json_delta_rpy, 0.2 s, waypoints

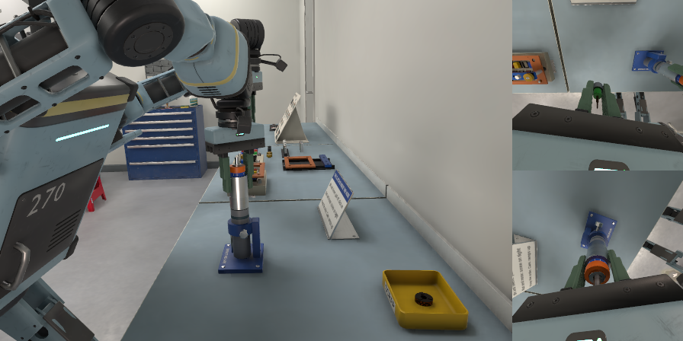R 422 102 170, 0 0 -100, -82 -57 0, 38. L 425 325 275, -1 0 -100, -18 -98 0, 16. Base. Camera 542 -631 386, -11 96 -25, 99 10 -4

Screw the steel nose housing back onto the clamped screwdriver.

{"right": {"position": {"x": 1.8, "y": -0.9, "z": -0.3}, "rotation": {"roll": -0.7, "pitch": -0.5, "yaw": -10.6}, "grip": 0.39}, "left": {"position": {"x": 0.1, "y": -0.8, "z": 0.2}, "rotation": {"roll": 0.1, "pitch": 0.0, "yaw": 0.0}, "grip": 0.00}, "base": {"forward": 0.0, "left": 0.6, "turn_left": 0.0}}
